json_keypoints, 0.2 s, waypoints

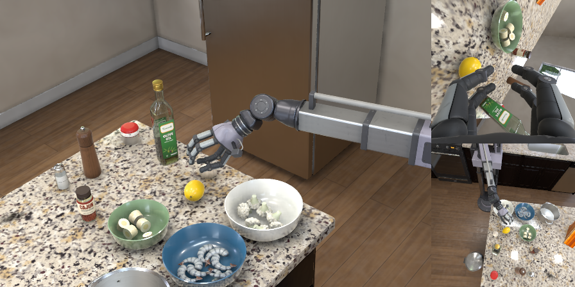R 885 341 159, 53 61 -59, 27 54 79, 29, tips 18 -23 147, 18 23 147, -18 23 147, -18 -23 147. Camera -119 1272 1177, 58 -58 -58, -74 -67 -6
{"arm": {"points": [821.7, 267.6, 230.3, 878.2, 327.2, 139.4, 891.3, 354.0, 178.4], "thumb": [18.4, -22.6, 146.7], "index": [18.4, 22.6, 146.6], "middle": [-18.4, 22.6, 146.6], "ring": [-18.4, -22.6, 146.6]}}

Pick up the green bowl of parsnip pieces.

{"arm": {"points": [811.5, 313.8, 235.8, 866.9, 380.1, 148.9, 881.0, 403.6, 189.9], "index": [18.4, 23.2, 147.1], "middle": [-18.4, 23.2, 147.1], "ring": [-18.4, -23.2, 147.1]}}
